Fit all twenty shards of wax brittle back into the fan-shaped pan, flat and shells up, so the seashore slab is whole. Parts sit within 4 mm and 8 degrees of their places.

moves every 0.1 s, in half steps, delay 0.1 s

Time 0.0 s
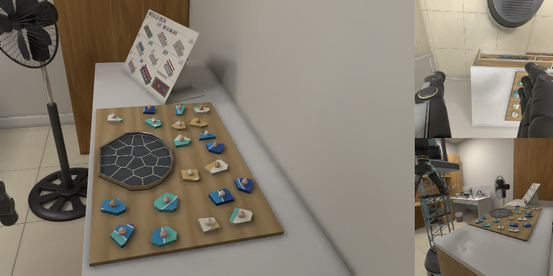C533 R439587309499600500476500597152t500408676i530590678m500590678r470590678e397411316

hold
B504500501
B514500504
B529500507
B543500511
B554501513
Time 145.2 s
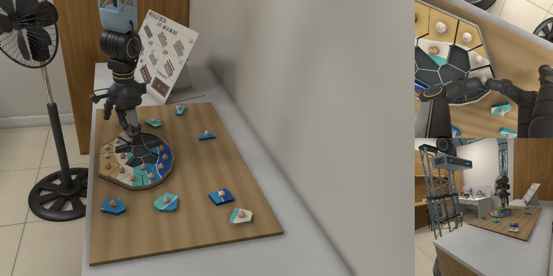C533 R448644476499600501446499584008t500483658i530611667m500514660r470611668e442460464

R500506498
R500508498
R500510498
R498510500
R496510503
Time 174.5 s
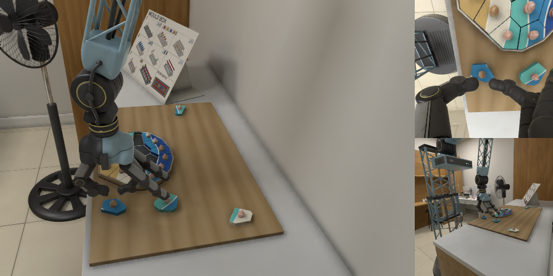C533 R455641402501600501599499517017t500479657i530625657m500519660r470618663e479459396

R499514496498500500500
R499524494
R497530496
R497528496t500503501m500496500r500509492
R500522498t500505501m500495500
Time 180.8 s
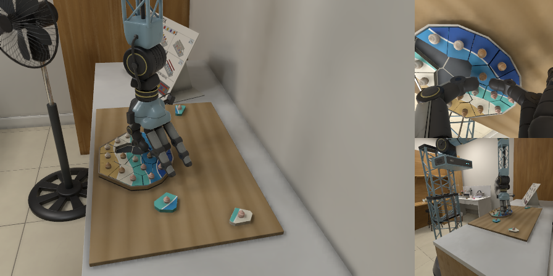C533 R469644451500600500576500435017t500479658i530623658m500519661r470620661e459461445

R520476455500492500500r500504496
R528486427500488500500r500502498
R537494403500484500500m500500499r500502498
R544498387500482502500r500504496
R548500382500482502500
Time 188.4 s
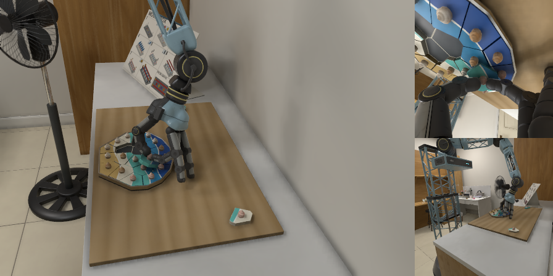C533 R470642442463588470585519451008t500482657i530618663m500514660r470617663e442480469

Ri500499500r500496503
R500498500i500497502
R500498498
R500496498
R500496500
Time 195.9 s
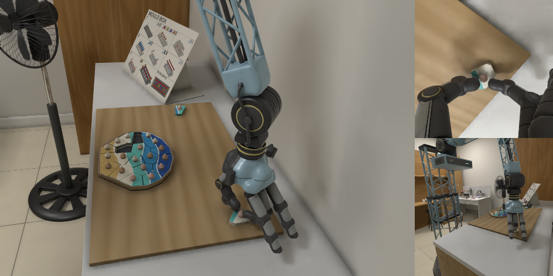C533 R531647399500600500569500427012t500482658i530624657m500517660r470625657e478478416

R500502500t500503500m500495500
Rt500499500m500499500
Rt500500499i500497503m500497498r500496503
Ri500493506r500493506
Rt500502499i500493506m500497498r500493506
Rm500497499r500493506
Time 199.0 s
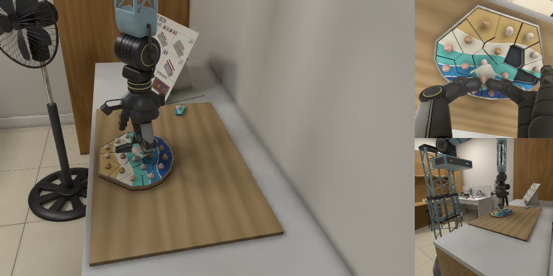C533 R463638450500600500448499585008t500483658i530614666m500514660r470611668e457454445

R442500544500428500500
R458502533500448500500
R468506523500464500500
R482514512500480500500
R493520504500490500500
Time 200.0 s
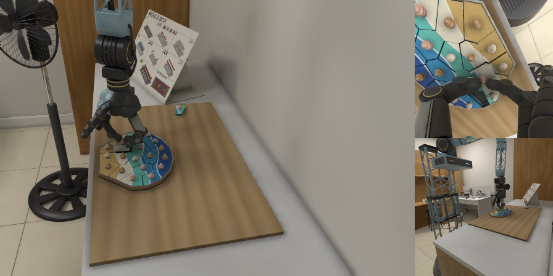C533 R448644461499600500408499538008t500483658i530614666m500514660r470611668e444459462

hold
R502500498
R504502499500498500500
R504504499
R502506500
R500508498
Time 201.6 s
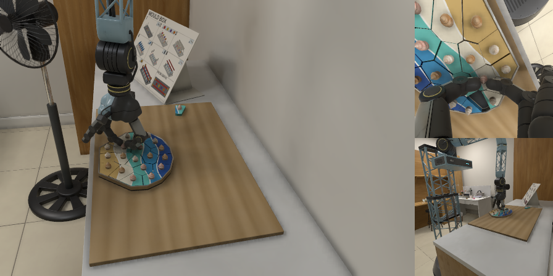C533 R448647461499600500407499537008t500483658i530614666m500514660r470611668e444463463

hold
Rt500498500m500502500
Rt500499500i500504497m500502500r500506496
Rt500498500i500507494m500503500r500510493
R500498500t500497500i500508493m500504500r500511492
R500492500i500507494r500508493
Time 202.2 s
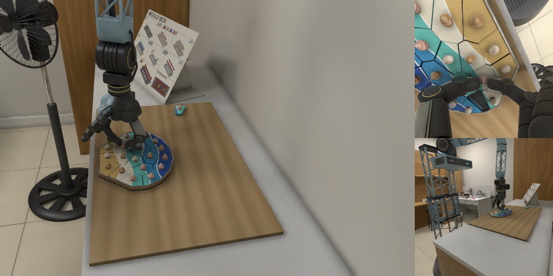C533 R448647461499600500407499537013t500481658i530618662m500517660r470618663e444463463

R500482500
R502474502r500504496
R504468507500496500500i500501499
R513470524500490500500
R526476548500480500500
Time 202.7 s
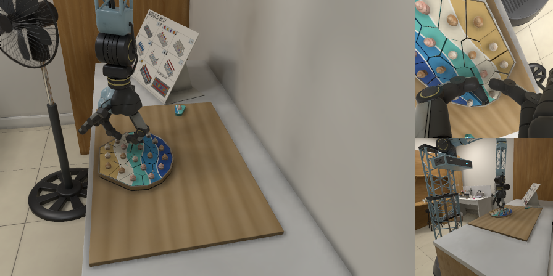C533 R449641462499600500407500536017t500479658i530624657m500519660r470621661e444458461

R540486576500468500500
R553494601500456500500e538514466
R560500616502452500500e545528462
R563502618502450502500e547540462
R561502618502450502500e546552464
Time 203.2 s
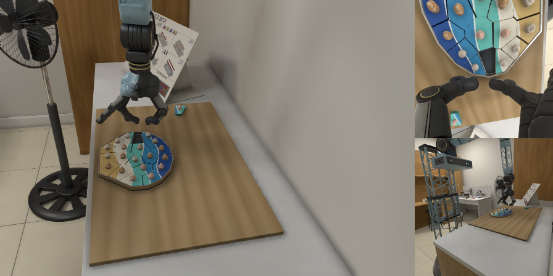C533 R460639485499600500400499503018t500478658i530625657m500519660r470621660e451458454

R561500620502448500500e541564471
R563500620502450498500e531572482
R563500620502450500500e521580492
R559504612502452500500
R551506600502458500500
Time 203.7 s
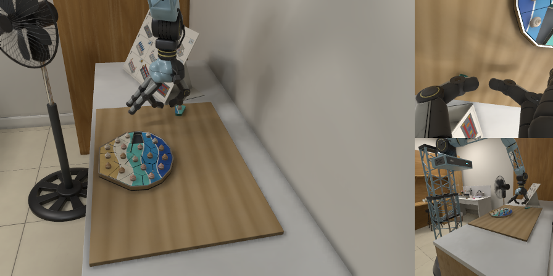C533 R476639515498600499409498459018t500478658i530625657m500519660r470621660e460475448

R540508576504468497500
R525508552504478497500
R514506528502488498500
hold
R500502502
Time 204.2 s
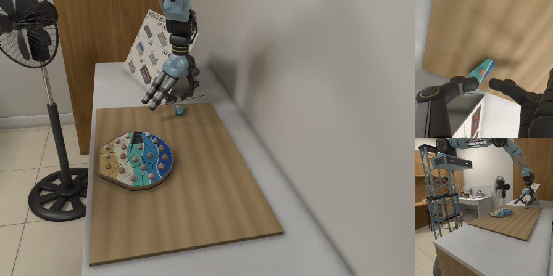C533 R484640530498600499420498440018t500478658i530625657m500519660r470621660e460491451

R498500498502500500500
hold
R500500500
R502506500
R502514500
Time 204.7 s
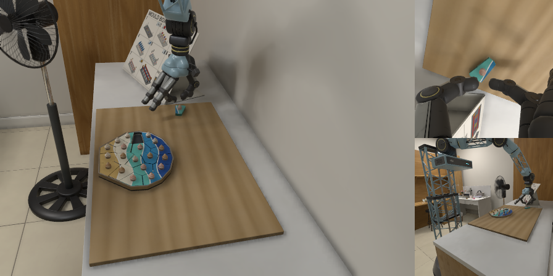C533 R484640530499600500420499440018t500478658i530625657m500519660r470621660e460491451

R502522500
R502528500
R502528498t500504500m500496500r500504496
R502524498t500505500m500495500
R500514500t500505500m500495500
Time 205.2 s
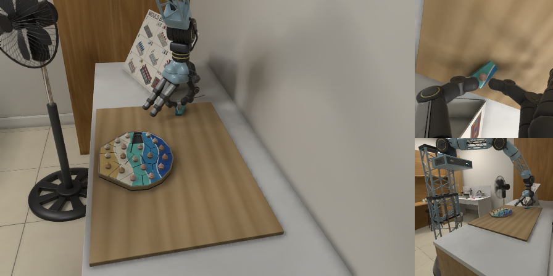C533 R484647530498600499420498440015t500480658i530625657m500518660r470621660e459497451

R500506500t500504500m500494500r500504496
Rt500503500m500495500
Rt500499499m500498499
Rt500500498i500496504m500497497r500502498
Ri500493506r500500499
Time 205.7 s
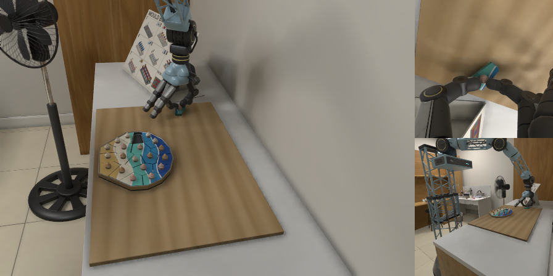C533 R484648530498600500420499440008t500483658i530624657m500514661r470620661e459498451

Rt500503499i500493506m500496498r500499501
R500496500
R500492500i500496503r500501499
R500482500i500496503
R500472498
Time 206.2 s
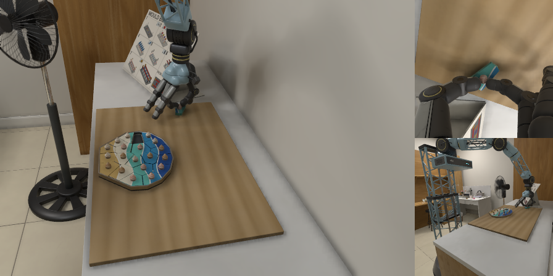C533 R484647530499600500420499440008t500482658i530616664m500513660r470617664e459498451

R499466494500506500500i500497502r500498502
R493464487500518500500i500497502r500496503
R487470478500534500500
R482476469500550500500i500497501r500499500
R477486458498564500500i500498501r500499500
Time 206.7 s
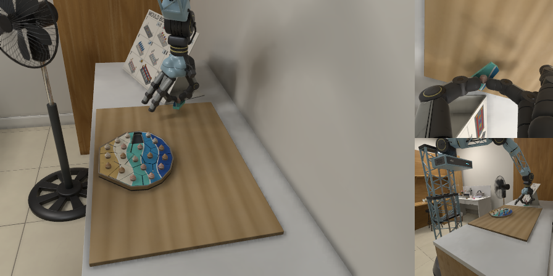C533 R483639527499600500411499454008t500483658i530612667m500514660r470613666e460488450

R474494450498576502500r500498501
R470498445498584502500
R470498441498588502500
R468498441498590500500
R470500441498590500500
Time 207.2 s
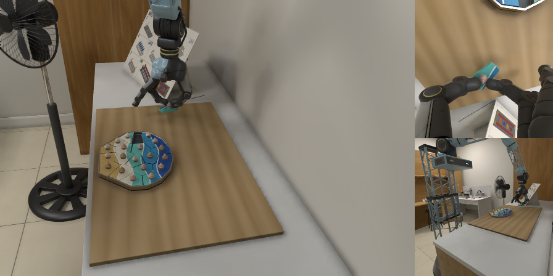C533 R476638514499600501403499523008t500483658i530611668m500514660r470611667e456474453

R468500443498590500500
R472498442498590500500
R470498441498590502500
R468498441498590502500
R470500441498590500500
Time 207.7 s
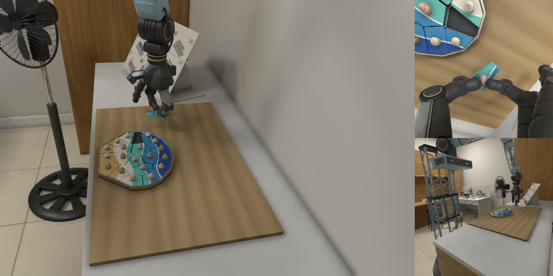C533 R468638499499600501449499586008t500483658i530611668m500514660r470611667e448463459

R470498443498588500500
R470500441498588500500
R470500441498588500500
R470500443500584500500
R474498452500574500500
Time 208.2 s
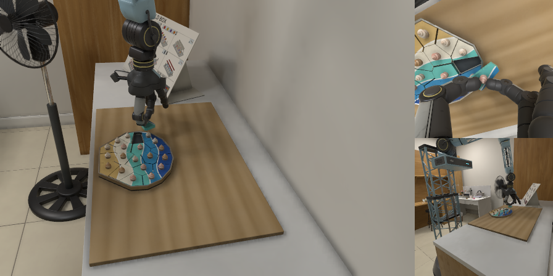C533 R460638484500600500526500597008t500483658i530611668m500514660r470611667e442457463

R480500461498558500500
R486502472498542500500
R490508482500526500500
R494516491500514500500
R497524496
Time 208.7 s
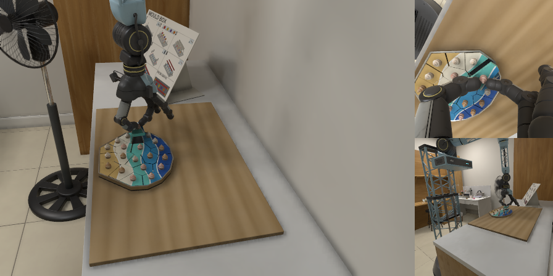C533 R456639477500600500563500578008t500483658i530611668m500514660r470611667e442456463

R498524500
R498520498500500500500
hold
hold
hold
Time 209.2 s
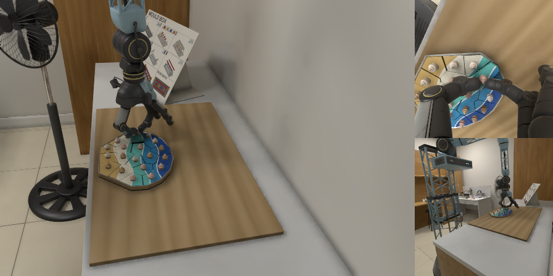C533 R456644476500600500564500577008t500483658i530611668m500514660r470611667e443461464

R500500500
R502502498
R501504496
R500506498
R500508500
R500510500
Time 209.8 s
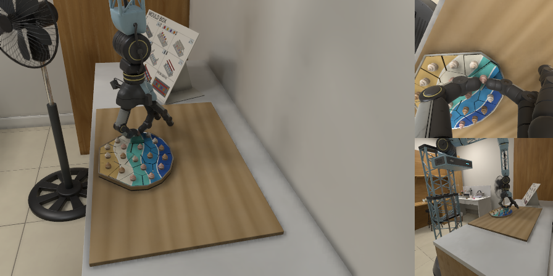C533 R456645476500600500564500577008t500483658i530611668m500514660r470611667e443461463

R502510500
R500510500
R500508500
hold
hold
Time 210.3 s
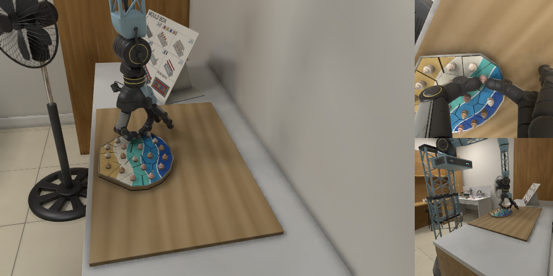C533 R456647476500600500564500577008t500483658i530611668m500514660r470611667e443464464

hold
Rt500502499m500498499
Rt500501500m500499500
Rt500499500m500501500
hold
Rt500498500m500502500
Rt500498500m500502500
Rt500499500i500507495m500502500r500506495
Ri500510493r500510493
Rt500499500i500511492m500503500r500511492
Rt500498500i500508494r500507494
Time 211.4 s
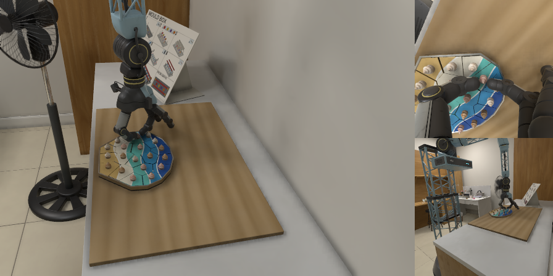C533 R456647476500600500564500577012t500481658i530616664m500516661r470616664e444464464

R500492500r500503497
R500482500i500502498r500502498
R500462500i500501499r500503497
R500438500i500501499
R502414500t500498500i500503497m500502500r500505496
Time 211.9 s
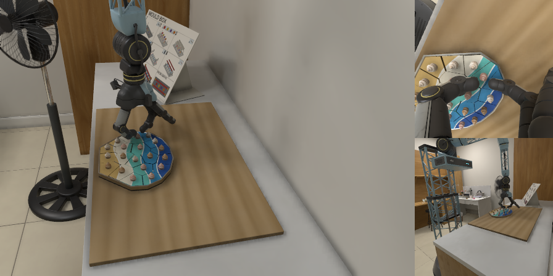C533 R456644476500600500564500577016t500479658i530623659m500519661r470621661e443460463

R500396500t500496500m500504500
R500388500t500498500m500502500
R500392500t500495500m500505500
R500412500t500498500m500501500
R500444500t500495500m500504500
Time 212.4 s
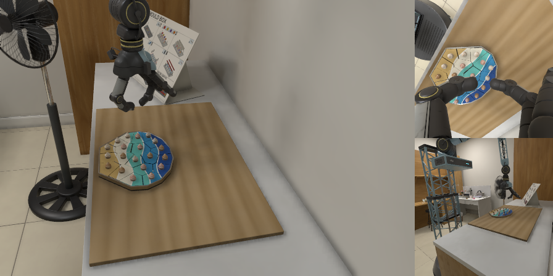C533 R456618476501600501564499577022t500476658i530622659m500522661r470623658e436437458

R500472500t500499500m500501499
R502490500t500496500m500504499
Rt500493500m500507499
Rt500493500m500507500
hold
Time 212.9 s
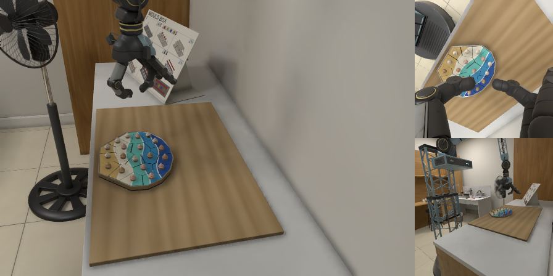C533 R456610476500600500564500577032t500471658i530622659m500527660r470623658e433430456

Rt500497500
hold
hold
hold
hold
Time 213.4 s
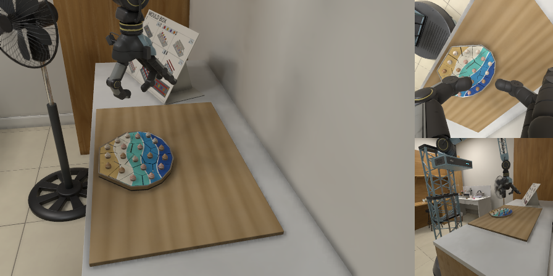C533 R456610476500600500564500577042t500466658i530622659m500531660r470623658e433430456

hold
hold
hold
hold
hold
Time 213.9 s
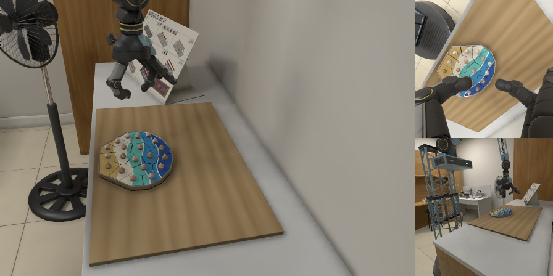C533 R456610476500600500564500577042t500466658i530622659m500531660r470623658e433430456

done
